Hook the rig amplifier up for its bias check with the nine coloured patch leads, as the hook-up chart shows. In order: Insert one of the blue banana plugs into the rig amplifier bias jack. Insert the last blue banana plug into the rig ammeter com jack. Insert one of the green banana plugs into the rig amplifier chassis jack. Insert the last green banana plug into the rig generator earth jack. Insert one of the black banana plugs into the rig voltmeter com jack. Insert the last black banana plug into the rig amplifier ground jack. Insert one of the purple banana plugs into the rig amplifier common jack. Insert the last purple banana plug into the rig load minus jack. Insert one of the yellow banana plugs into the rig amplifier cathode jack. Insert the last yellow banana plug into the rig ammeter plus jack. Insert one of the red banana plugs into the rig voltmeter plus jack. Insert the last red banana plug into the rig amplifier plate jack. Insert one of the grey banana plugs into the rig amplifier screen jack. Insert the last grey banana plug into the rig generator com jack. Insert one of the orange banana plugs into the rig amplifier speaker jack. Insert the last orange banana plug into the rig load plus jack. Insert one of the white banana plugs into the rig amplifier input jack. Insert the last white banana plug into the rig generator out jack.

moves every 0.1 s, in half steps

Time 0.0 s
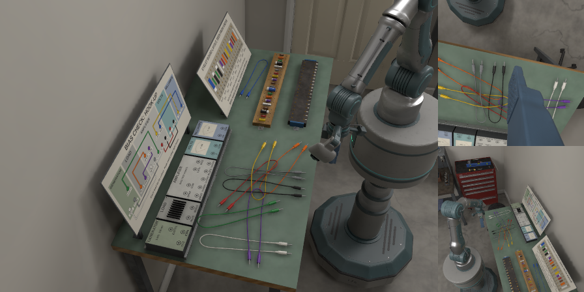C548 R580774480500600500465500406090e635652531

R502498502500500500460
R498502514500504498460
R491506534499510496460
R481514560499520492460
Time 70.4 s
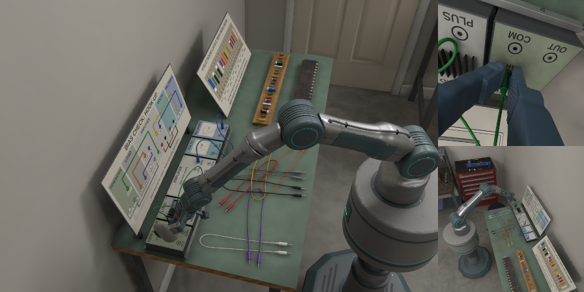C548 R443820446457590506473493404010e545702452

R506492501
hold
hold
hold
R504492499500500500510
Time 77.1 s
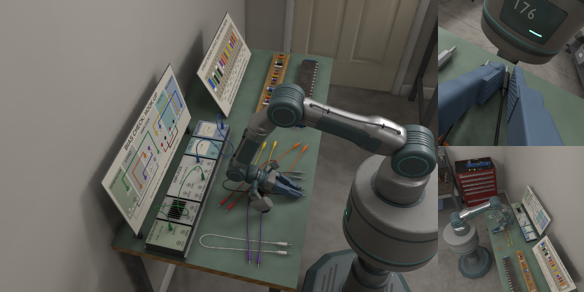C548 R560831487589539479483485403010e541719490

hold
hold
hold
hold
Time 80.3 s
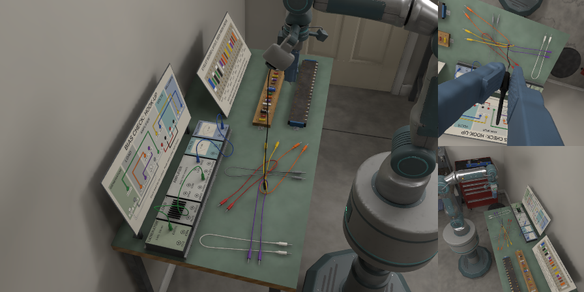C548 R541694493495600498474497403010e633646465

R484386504509504529500
R484384504509504529500
R483386505507504529500
R484388504507502529500
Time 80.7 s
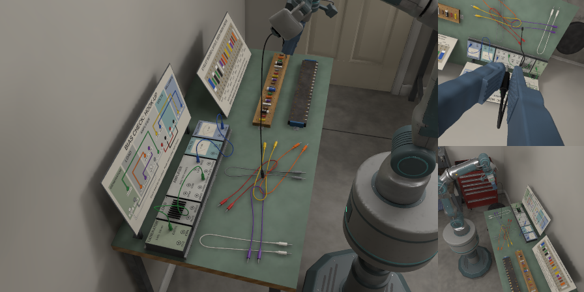C548 R537671494475597504472497404010e636646463

R484394504506502527500
R486412504505502521500
R490436503504502516500
R494466503503502510500
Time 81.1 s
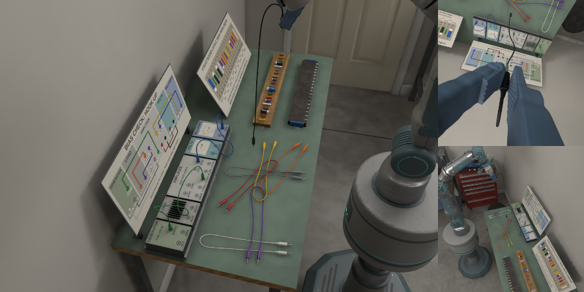C548 R534653494461592508472496404010e635646464

R500486500
R502496500500500502500
hold
hold
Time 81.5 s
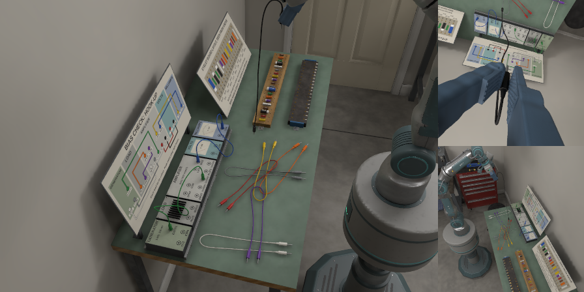C548 R534652495459591508471496404010e635646464

hold
hold
R504498497
hold
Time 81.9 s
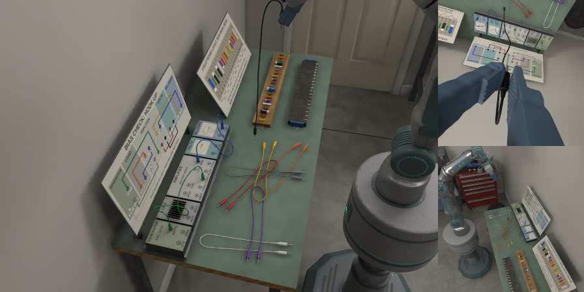C548 R534652495459591508471496404010e635646464

hold
hold
hold
hold
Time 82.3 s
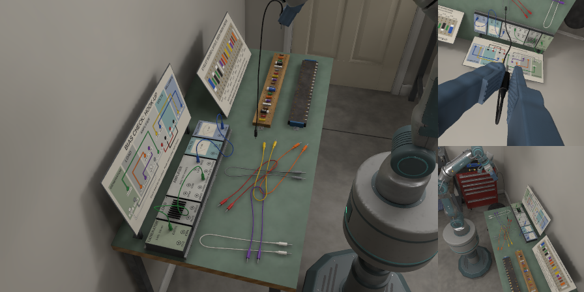C548 R534652495459591508471496404010e635646464

hold
hold
hold
hold
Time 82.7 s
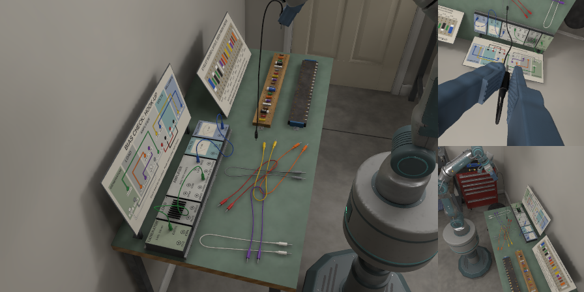C548 R534652495459591508471496404010e635646464

hold
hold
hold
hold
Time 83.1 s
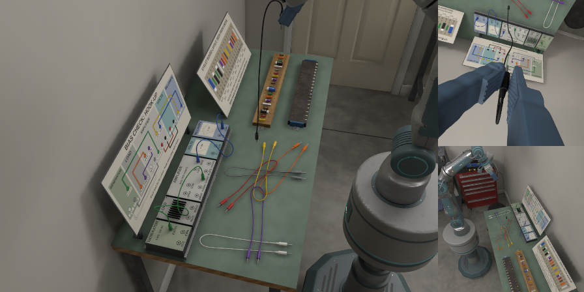C548 R534652495459591508471496404010e635646464

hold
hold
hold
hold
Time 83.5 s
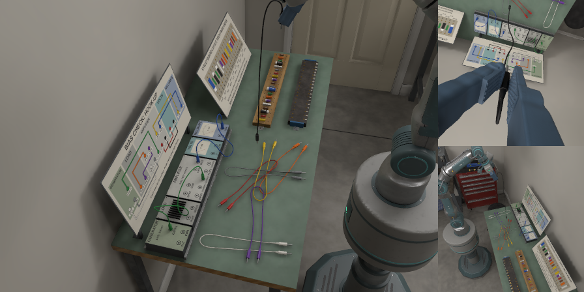C548 R534652495459591508471496404010e635646464

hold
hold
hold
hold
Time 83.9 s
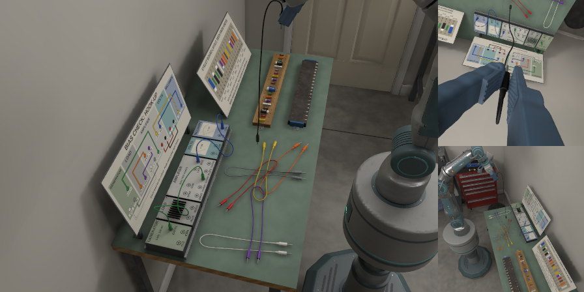C548 R534652495459591508471496404010e635646464

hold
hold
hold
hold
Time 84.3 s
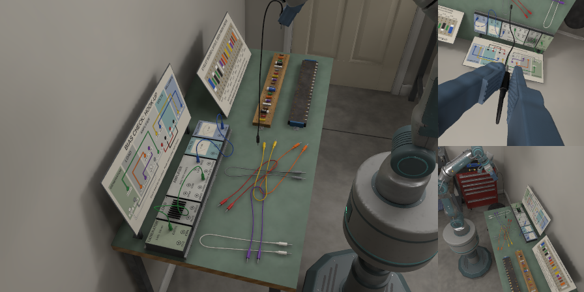C548 R534652495459591508471496404010e635646464

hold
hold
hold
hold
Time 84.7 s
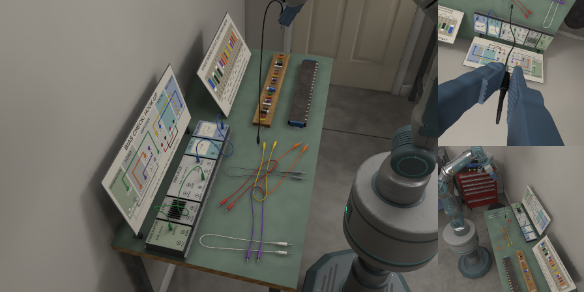C548 R534652495459591508471496404010e635646464

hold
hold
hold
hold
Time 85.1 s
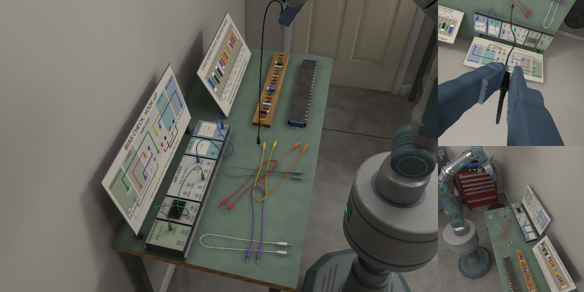C548 R534652495459591508471496404010e635646464

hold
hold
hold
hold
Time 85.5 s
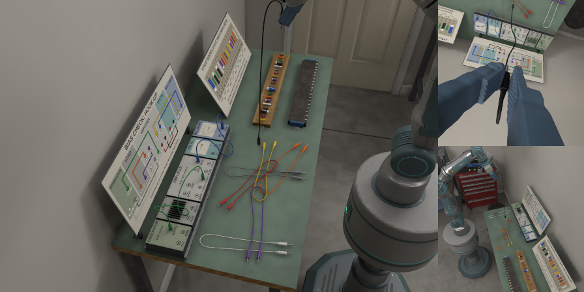C548 R534652495459591508471496404010e635646464

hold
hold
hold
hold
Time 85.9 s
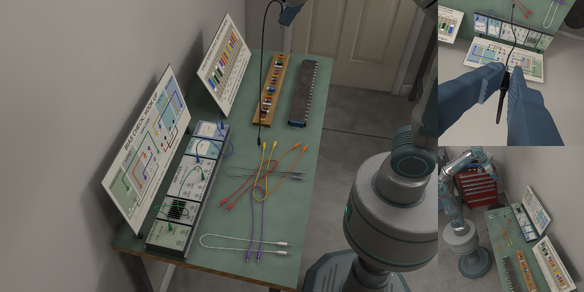C548 R534652495459591508471496404010e635646464

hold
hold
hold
R510520486500498500500
R518544471500496498500
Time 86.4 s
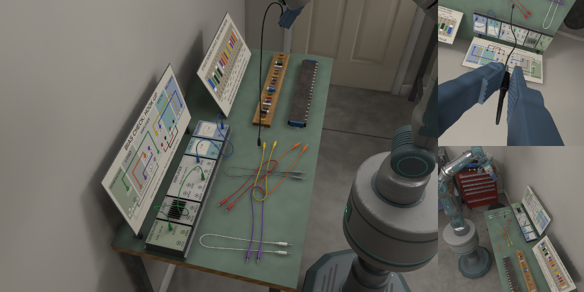C548 R535655493459591508472496404010e636646463

R529568455497490496500
R536582446495484497500
R538592442495478495500
R538594442495478495500
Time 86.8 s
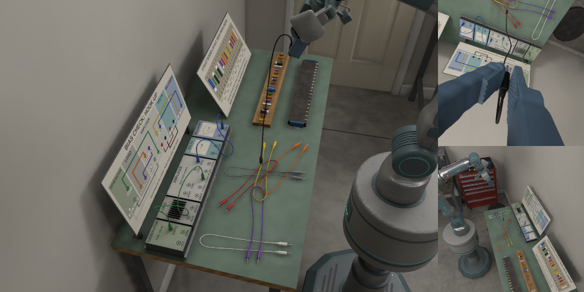C548 R541672482461592502483495402010e650647460

R534594442493480495500
R534596444493480497500
R531600451493482495500
R524606462495484493500
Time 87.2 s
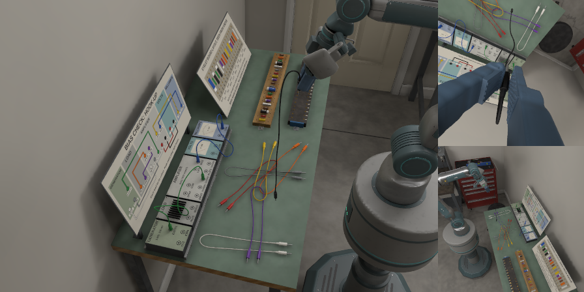C548 R547693472464593493496491400010e661649459

R511610480495490491500
R498610498494496489500
R479604521492502489500
R462594542493508491500
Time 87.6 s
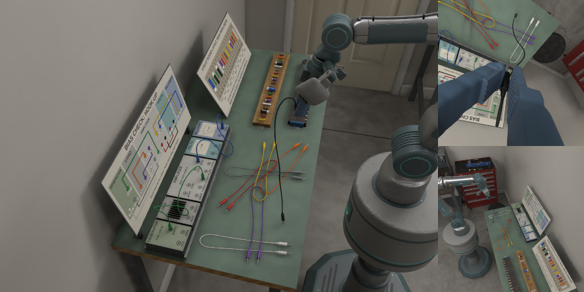C548 R545715473472595488497487401010e658649459

R449580561495512495500
R442568570498514498500
R439560574498514502500
R437558576501512506500
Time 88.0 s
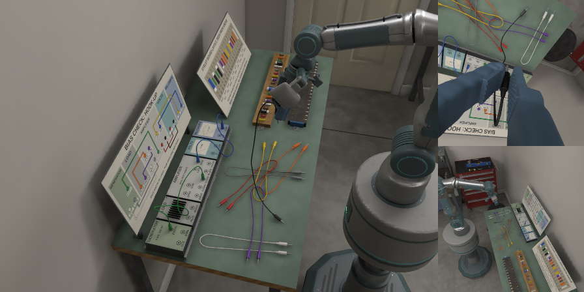C548 R533729487472595487488483402010e640646462

R435556577501512506500
R437558576503512506500
R437560576503510506500
R439562574503508508500
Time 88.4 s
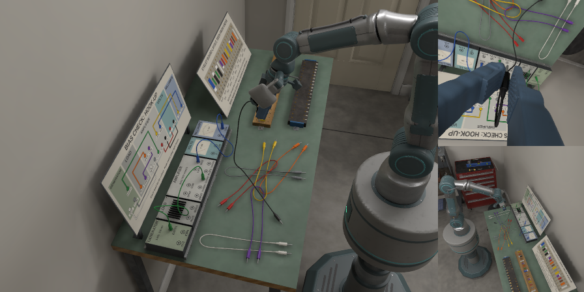C548 R520742502469594490482483403010e623647470

R440566572503508508500
R440568572505508507500
R442570572505508507500
R442570570505506507500
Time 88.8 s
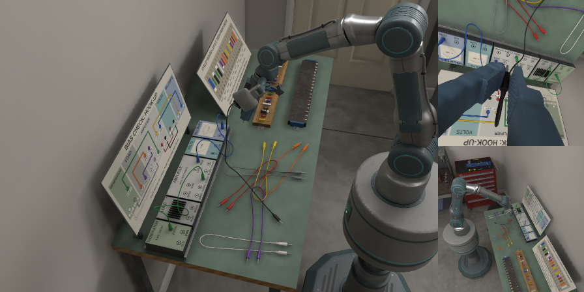C548 R508757517465593493477484404010e607651479

R444572569507506509500
R442570570509506509500
R442570570509506509500
R442572568509506509500
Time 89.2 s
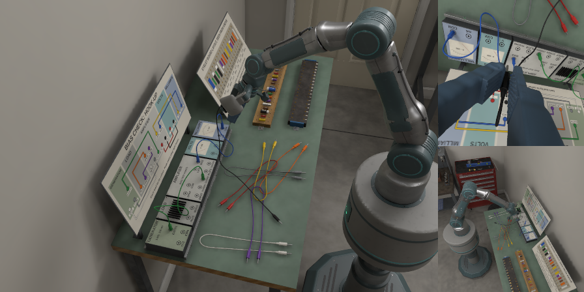C548 R496773531461592499475488404010e592659490

R445576565509504509500
R448580559509504509500
R455590547511502506500
R461598536511502504500
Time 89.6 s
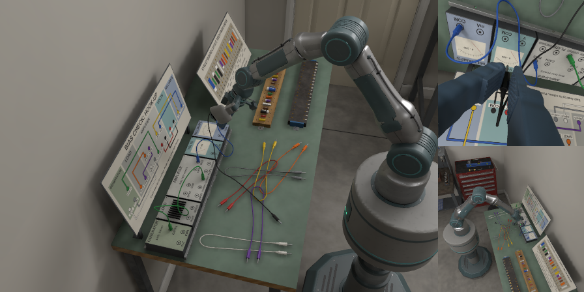C548 R487791542458590505473492404010e579670499

R471604521508500501500
R481602509506500501500
R488586500
R492562499504500501500
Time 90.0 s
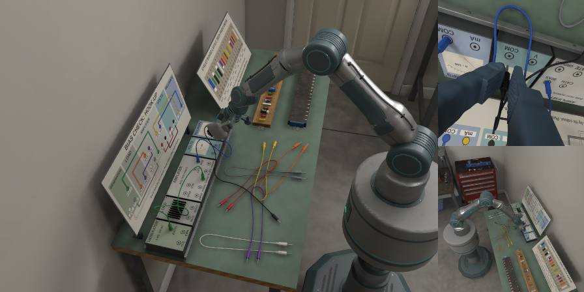C548 R483811544458590508473496404010e568682505

R496530499
hold
hold
hold
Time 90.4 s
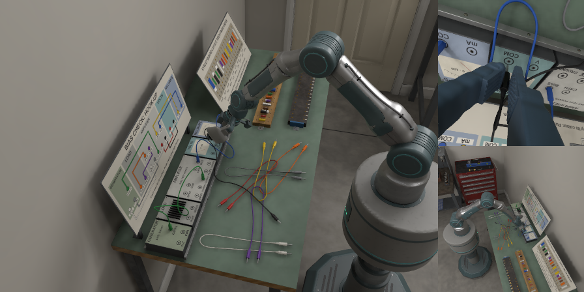C548 R483813544457590509473497404010e566685505

hold
hold
R502498498
R499498496
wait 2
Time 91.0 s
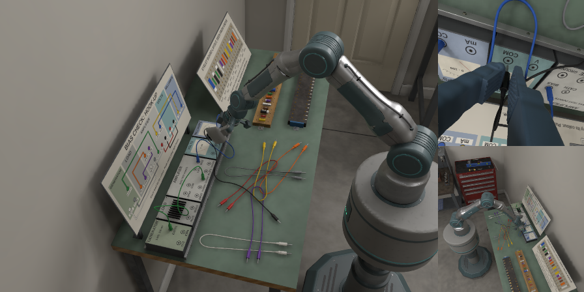C548 R482813544457590509473497404010e566685505

hold
R504502497
R504508497
R504512497
R502510500
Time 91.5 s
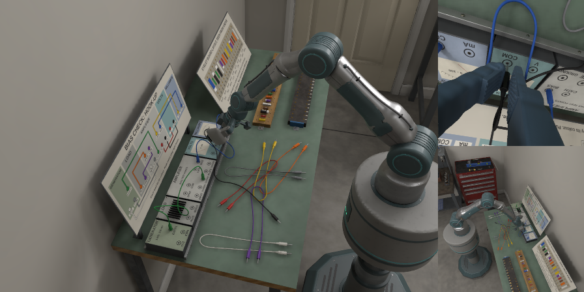C548 R482815544457590509473497404010e566686506

R502512500
R502516498
R502520498
R502522498
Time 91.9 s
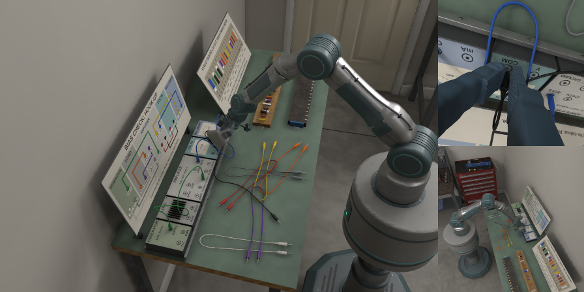C548 R482818544457590509473497404010e564688506

R499526496497500494500
R499524496497500490500
R501524496
R502518498
